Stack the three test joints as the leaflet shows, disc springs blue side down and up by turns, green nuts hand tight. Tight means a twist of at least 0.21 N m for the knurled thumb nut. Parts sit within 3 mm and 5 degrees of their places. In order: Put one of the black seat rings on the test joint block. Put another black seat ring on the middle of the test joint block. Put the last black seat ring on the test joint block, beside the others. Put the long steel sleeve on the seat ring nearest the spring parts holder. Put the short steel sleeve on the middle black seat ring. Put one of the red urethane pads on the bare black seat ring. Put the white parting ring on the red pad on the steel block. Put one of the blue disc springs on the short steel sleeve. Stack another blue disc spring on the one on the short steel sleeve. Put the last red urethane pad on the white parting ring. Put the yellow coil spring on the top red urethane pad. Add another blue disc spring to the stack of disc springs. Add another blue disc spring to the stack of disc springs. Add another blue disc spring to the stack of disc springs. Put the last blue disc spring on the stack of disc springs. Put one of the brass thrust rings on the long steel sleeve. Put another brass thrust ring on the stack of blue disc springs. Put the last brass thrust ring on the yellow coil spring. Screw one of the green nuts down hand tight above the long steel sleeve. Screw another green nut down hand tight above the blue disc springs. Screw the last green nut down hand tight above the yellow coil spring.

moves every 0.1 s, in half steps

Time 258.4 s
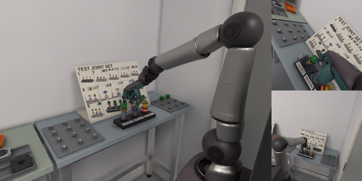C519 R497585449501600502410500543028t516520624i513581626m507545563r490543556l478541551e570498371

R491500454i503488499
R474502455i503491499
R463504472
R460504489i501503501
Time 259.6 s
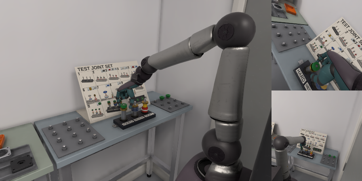C519 R489585448501600502410500543027t516520624i515579625m507545563r490543556l478541551e566498374

Ri500495500
Ri501495500
Ri501494500
hold
R512498507i501494499
R522498514i501494499
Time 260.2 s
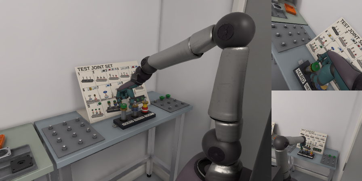C519 R489585448501600502410500543026t516520624i515576626m507545563r490543556l478541551e566498375

R535498512i501493499
R542498505i500492499
R541498491i500490499
R537500476i501488499
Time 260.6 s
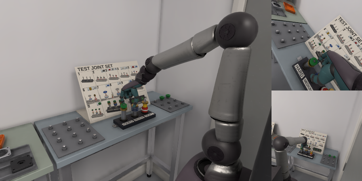C519 R495585450501600502410500543026t516520624i514578625m507545563r490543556l478541551e568498373

R522500465i502488499
R508500460r500500501l500500501
R490500460i502497500
R479500466
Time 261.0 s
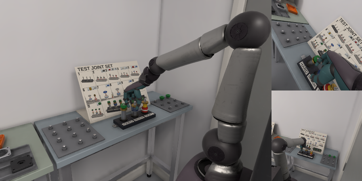C519 R497585444501600502410500543020t516520624i516564624m507545563r490543557l478541551e572498369

R469500478i501504501
R464500494i500506501
R465500511i500507501
R471500524i499508501
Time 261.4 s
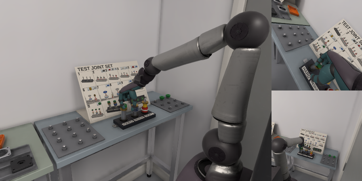C519 R491585441501600502409500542020t516520624i517565625m507545563r490543557l478541552e570498371

R483498534i499509501
R496498540i498510501
R513498544i498510501
R526500538i498504500
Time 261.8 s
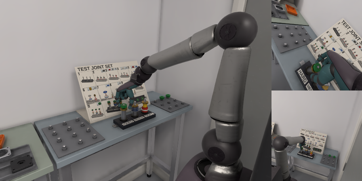C519 R489585445501600502409501542025t516520624i517576626m507545563r490543557l478541552e566498374

R537500524i498499499
R541498507i499497499
R540498490i499495499
R533498478i500493500
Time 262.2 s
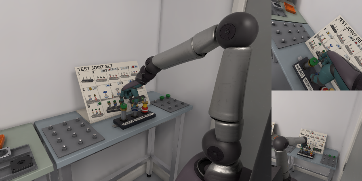C519 R494585449501600502410500543028t516520624i514581625m507545563r490543557l478541552e568498373

R521500466i501490500
R508500458i503488500
R491500454i503489499
R474502455i502494499
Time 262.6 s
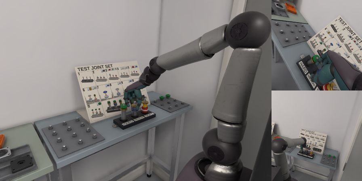C519 R498585445501600502410500544022t516520624i514569625m507545563r490543557l478541552e572498369

R459502464
R450502471i501503501
R448500496i500504501
R455498523i500505501m500499505r500499502l501498502
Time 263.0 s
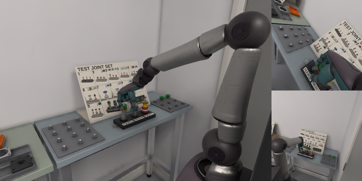C519 R491585439501600502410500543021t516520624i516568624m507545563r490543557l478541552e571498370

R475500548i499504501m500498507r500498506l500499503
R495502556t499500500m500498507r500499504l501499506
R507502542i499501500m499500506r500500504l500499505
R507500523r500500502l501499504
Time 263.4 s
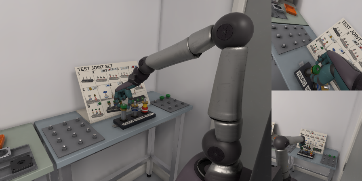C519 R487586446502600502410501543022t515520624i515573626m507543570r490541562l479540556e565499376

Ri500501500m500501503l500500502
Rr500500502
Rm500500501l500500501
Rr500499502
R512498503
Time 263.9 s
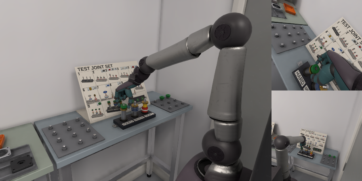C519 R487586448501600502410500543023t515520624i515574626m506543574r490541565l479539560e564499376

R529496507
R544494509
R546496506
R543498496
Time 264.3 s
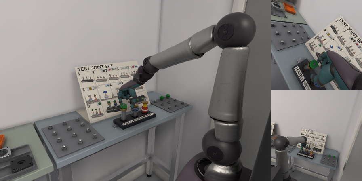C519 R491585449501600502410500543025t515520624i515577626m506543574r490540566l479539560e567498374

R538500484i500493499
R534500465i501491499
R531500444i502489499
R508498434
